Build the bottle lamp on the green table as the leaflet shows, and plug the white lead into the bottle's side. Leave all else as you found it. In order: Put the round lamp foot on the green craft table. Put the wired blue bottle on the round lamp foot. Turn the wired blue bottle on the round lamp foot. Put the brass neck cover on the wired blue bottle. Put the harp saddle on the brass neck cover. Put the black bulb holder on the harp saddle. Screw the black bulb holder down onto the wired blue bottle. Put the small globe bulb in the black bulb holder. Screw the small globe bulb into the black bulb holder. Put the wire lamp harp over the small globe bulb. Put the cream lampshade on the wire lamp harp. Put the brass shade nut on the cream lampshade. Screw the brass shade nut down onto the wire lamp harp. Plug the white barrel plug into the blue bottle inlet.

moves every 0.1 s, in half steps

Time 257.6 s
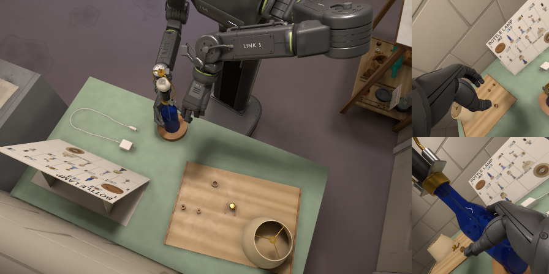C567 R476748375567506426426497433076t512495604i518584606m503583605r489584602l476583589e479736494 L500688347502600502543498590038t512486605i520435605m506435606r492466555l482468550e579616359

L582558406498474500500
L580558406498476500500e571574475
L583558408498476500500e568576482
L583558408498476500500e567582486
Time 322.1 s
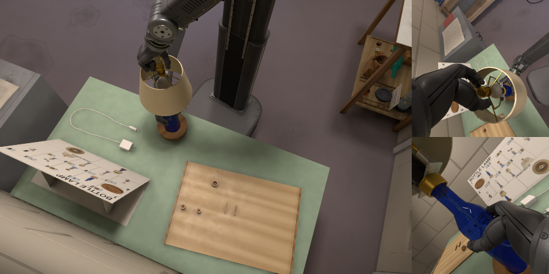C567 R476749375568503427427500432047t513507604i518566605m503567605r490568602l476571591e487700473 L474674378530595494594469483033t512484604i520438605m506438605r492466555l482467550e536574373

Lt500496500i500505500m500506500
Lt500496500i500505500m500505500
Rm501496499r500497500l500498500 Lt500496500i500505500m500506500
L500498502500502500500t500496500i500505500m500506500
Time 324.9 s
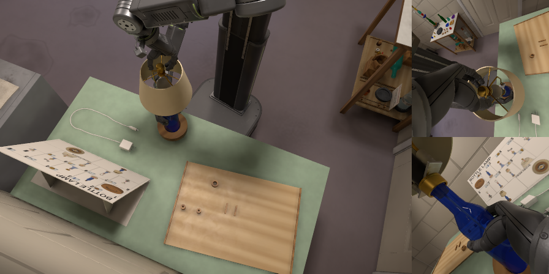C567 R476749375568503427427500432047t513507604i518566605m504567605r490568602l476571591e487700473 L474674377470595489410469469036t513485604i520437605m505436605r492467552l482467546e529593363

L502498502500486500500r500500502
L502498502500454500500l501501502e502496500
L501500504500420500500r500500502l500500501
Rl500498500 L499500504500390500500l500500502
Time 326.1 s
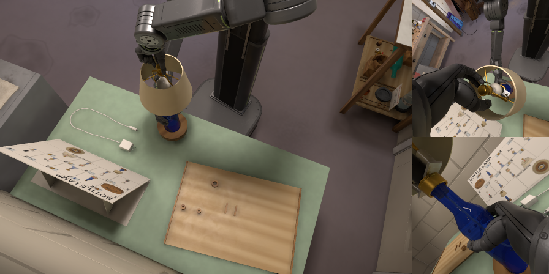C567 R476749375568503427427500432047t513507604i518566605m504567605r490568603l476571592e487700473 L474674377519595474557468425037t513485604i520436605m505436605r492466555l482467550e541591358

L498498500500364502500
L498498500502376502500e475412576
L500498500502402502500
Rl500496501 L500498498500440502500
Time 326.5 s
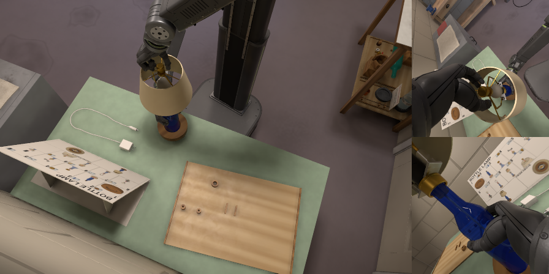C567 R476749375568503427427500432047t513507604i518566605m504567605r490568603l476571591e487700473 L474674378530595492592469476037t513485604i520436605m505436605r492466555l482467550e538578368

hold
hold
hold
Rl500498500
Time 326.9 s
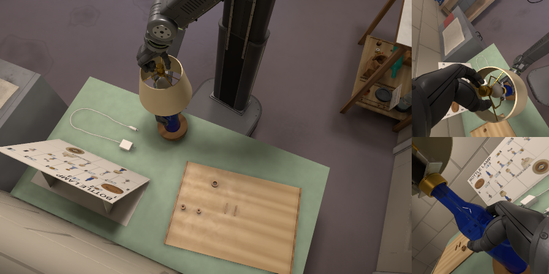C567 R476749375568503427427500432047t513507604i518566605m504567605r490568603l476571592e487700473 L474674377530595494594469483037t513485604i520436605m505436605r492466555l482467550e536574372

Lt500498500i500502500m501502500
L501500504t500495500i500505500m501505500
Rl500496501 L499500506
Lt500496500i500504500m500505500
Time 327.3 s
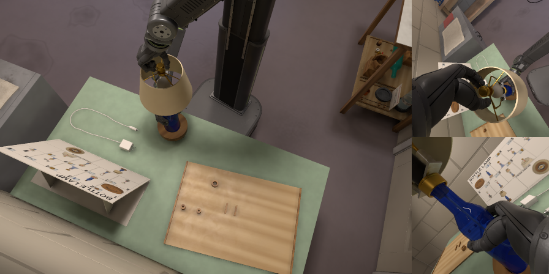C567 R476749375568503427427500432047t513507604i518566605m504567605r490568603l476571592e487700473 L474674378530595494594469483028t513481604i520441605m506440605r492466555l482467550e536574373

Lt500496500i500504500m500505500
Rl500497500 Li500504500m500505500
Lt500496500i500504500m500505500
L502500502500502500500t500496500i500504500m500506500
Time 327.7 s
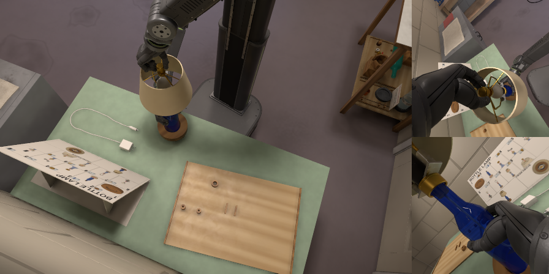C567 R476749375568503427427500432047t513507604i518566605m504567605r490568603l476571591e487700473 L474674378530595493594469483021t513479605i520445605m506445606r492466555l482467550e536574373

L502500502500506500500t500501500i500505500m500501500
L503500504500530500500t500496499i500501500m500502499
L503500504500560500500t501488497i499503499m499505497r500500498l501500498
Rl501496501 L503498506500594500500t501481494i499506497m499508496
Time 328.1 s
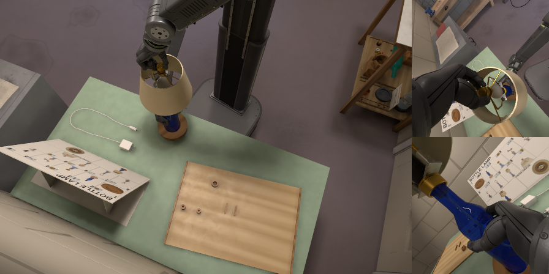C567 R476749375568503427427500432047t513507604i518566605m504567605r490568603l476571591e487700473 L474675378528595487588469464019t513477604i520446605m505446605r492466555l482467549e537577369

L505498503500618500500t501482494i499508497m499509496r500500497e529600415
L507498503500632500500i499509497m500510496l501500498
Rt500517499l500497500 L506498501500638500500r500500498
L507498503500642500500t500484495r500500498l500500498
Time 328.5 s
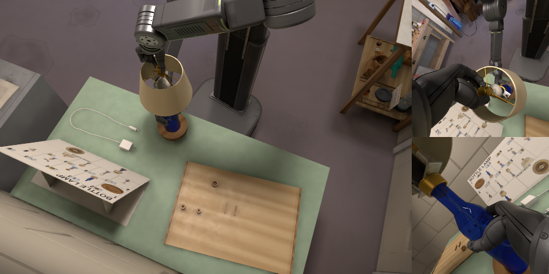C567 R476749375568503427427500432047t513507604i518566605m504567605r490568603l477571592e487700473 L474675377513595471540468414017t514476604i520446605m505446605r492466552l483467547e541592357

L505496503500642498500r500500498l500500498
L505496503500642498500e464538503
Rl500496501 L505498503500642498500r500500498l500500498
L506498501500644498500e459500522
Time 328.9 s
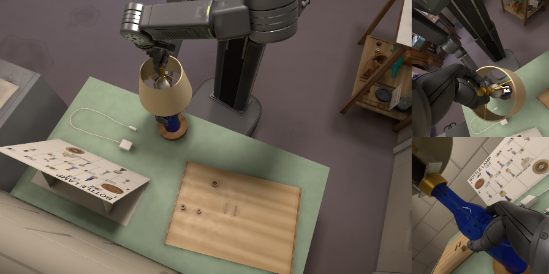C567 R476749375568503427427500432047t513507604i518566605m504567605r490568603l477571592e487700473 L474675378488595470464468412017t514476604i520446605m505446605r492466550l482467545e536600356

L506498501500642498500e457474534
L506496499500630498500t499483495r499499498l500499499e462460539
L504496499500614498500t499487496i499507498m500508497e467458541
L502496502500578498500t500495499i500503499m500503499r500500499
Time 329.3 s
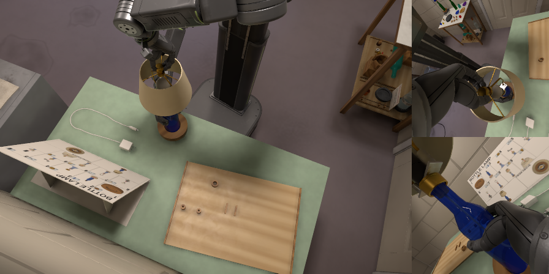C567 R476749375568503427427500432047t513507604i518566605m504567605r490568603l476571592e487700473 L474675378473595484418468453018t513477604i520446605m506446605r492466548l482467544e530596361

L502496502500544500500t501500500i500499500m500499500r501501501l500501501e487480519
L502498502500518500500t500501500
Lt500501500i500498500m500498500
Lt499502500i500498500m500498500
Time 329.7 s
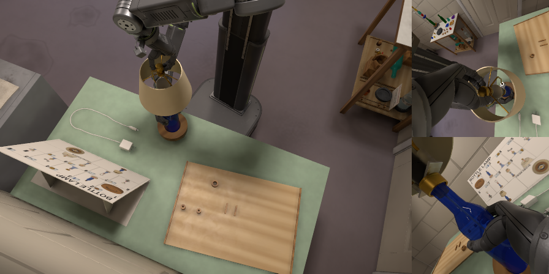C567 R476749375568503427427500432047t513507604i518566605m504567605r490568603l476571592e487700473 L474675378471595489410469470022t514479604i521444605m506444606r493467549l482467545e529593364

Lt499505500i500495500m500494500r500500501
Lt499507500i500493500m500492500r499500503l500500502
Lt499505500l500500503
hold
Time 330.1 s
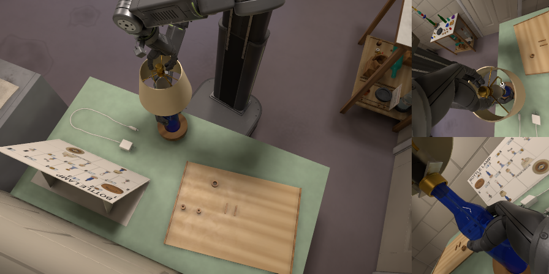C567 R476749375568503427427500432047t513507604i518566605m504567605r490568603l476571592e487700473 L474674378471595489410469470035t513485604i521437605m506436606r492467552l482468547e529593364

L502498502500488500500i499499500r500500502
L502498502500458500500l501500501
L501498504500422500500r500500502l501500501
L499500504500392502500r500500502l500500501
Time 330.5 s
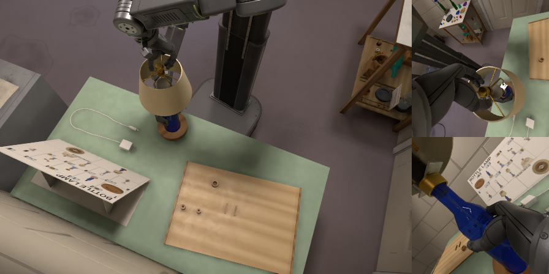C567 R476749375568503427427500432047t513507604i518566605m504567605r490568603l476571592e487700473 L474674378474595482422469446036t513485604i520436605m506436606r492467554l482468548e529593363

L499500504500372502500l500500501
L497498505500362502500l500500501e535516469
L499498504500360500500r500500501l500500501e549536455
L498498502502358502500e551532456
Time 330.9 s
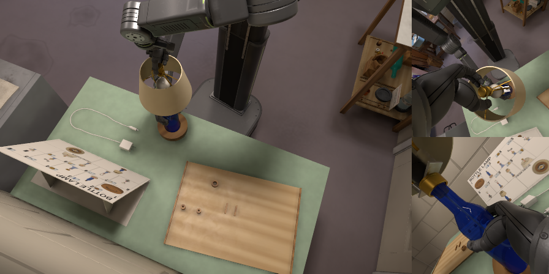C567 R476749375568503427427500432047t513507604i518566605m504567605r490568603l476571592e487700473 L474674378494595468482468407036t513485604i520436605m506436606r492467555l482468549e534594359

Rt498517499m499496499r500496499l501498500 L498500500502358502500
L496498501502358502500
L496498501500358502500e524454510
L496498501500358502500
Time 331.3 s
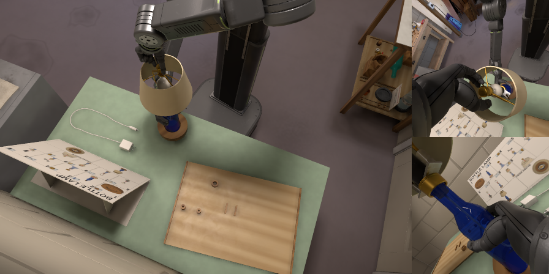C567 R476749375568503427427500432047t513507604i518566605m503567605r489568602l477571591e487700473 L474675377518595473556468424036t513485604i520436605m506436606r492467555l482468550e540592357

Rr500497499l500496501 L498498500500362502500
L498500500502376502500e477412573
L500498500502400502500
Rt499517499l500497500 L500498498500436502500
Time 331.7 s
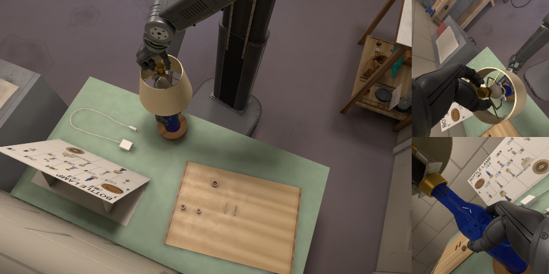C567 R476749375568503427427500432047t513507604i518566605m503567605r489568602l477571592e487700473 L474675378530595491592469475036t513485604i520436605m506436606r492467555l482468550e538578367

hold
hold
hold
hold
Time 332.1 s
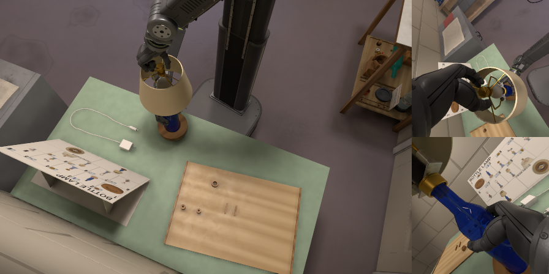C567 R476749375568503427427500432047t513507604i518566605m503567605r489568602l476571591e487700473 L474674377530595494594469483036t513485604i520436605m506436606r492467555l482468550e536574373

Rl500496501 Lt500498500i500501500m500502500
Lt500495500i500505500m500506500
L502498502
Lt500496500i500504500m500506500
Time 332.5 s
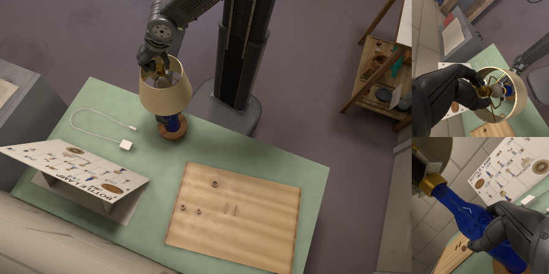C567 R476749375568503427427500432047t513507604i518566605m503567605r489568602l476571592e487700473 L474674378530595493594469483028t513481604i520441605m506441606r492467555l482468550e536574373

Lt500496500i500504500m500506500
L502500502500502500500t500496500i500504500m500506500
Lt500496500i500504500m500506499
L500500502500508500500t500501500i500505500m500501499
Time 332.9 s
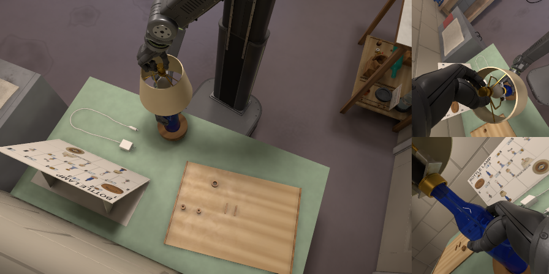C567 R476749375568503427427500432047t513506604i518566605m503567605r489568602l476571592e487700473 L474674378530595493593469482021t513479605i520445605m506446606r492467555l482468550e536574373

L500500502500532500500i500505500
Rm501496499r500497500l500497500 L503500504500562500500t500493498i500502499m499505498
L503498506500596500500t501485496i499503498m499507497r500500498l501499498
L505498503500620500500t501485496i499503498m500507498e529600415
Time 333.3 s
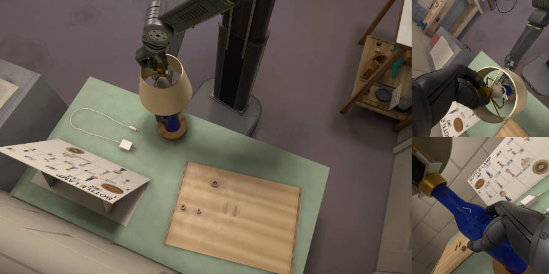C567 R476749375568503427427500432047t513506604i518566605m503567605r489568602l476571591e487700473 L474675378526595482580469449019t514477604i520445605m505447605r492467554l482467549e539580365

L507498503500634500500i499505499m500507498r500500497
L506498501500640500500t499486496i499507498m500508497l500500498
L507498503500642498500t499484496i499508498m500510497r500500498
Rt500517499l500496501 L507498503500642498500t499483495m500510496r500500498l500500498
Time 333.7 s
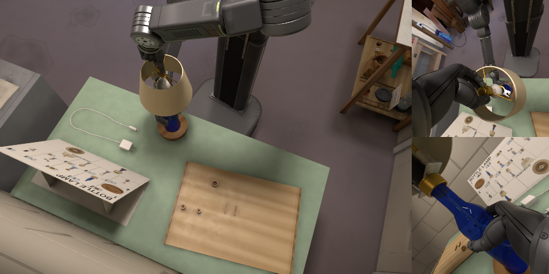C567 R476749375568503427427500432047t513507604i518566605m504567605r489568602l476571591e487700473 L474675377506595468519468407018t514477604i519445605m505447605r492467552l482467546e540596356

L507498503500642498500i499508498r500500498l500500498e466538502
L506498501500642498500r500500498
L506498501500642498500e458496524
L504498501500640498500r500499498l500499498e456472537
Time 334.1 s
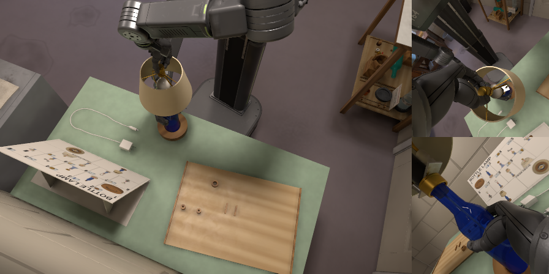C567 R476749375568503427427500432047t513506604i518566605m504567605r489568602l476571592e487700473 L474675377482595474445468423018t514477604i519446605m506447605r492467550l482467545e535601356

L504498499500628498500e460460540
L502498500500612498500t499487496i500506498m499507497l500500499e469458540
L504498499500576498500t499496499i500502499m500503499r500501501l500501501
Rt499517499l500498500 Lt500501500i500499500m500499500
